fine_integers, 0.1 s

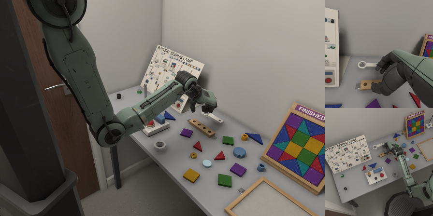R 596 -214 123, 28 24 -93, 65 -76 0, 45, tips 19 24 148, 31 88 150, 8 88 150, -14 48 80. Base. Camera -281 -465 704, 74 39 -54, 47 -88 2
59578,-21434,12321,-27761,-10306,-5268,4487,1922,2404,14846,3113,8802,15042,777,8801,14979,-1368,4817,7976,0,0,0

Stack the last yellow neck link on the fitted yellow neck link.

60399,-27108,11090,-29247,-7185,-5488,4504,1961,2359,14844,3111,8805,15039,775,8804,14975,-1365,4822,7911,2,0,-4
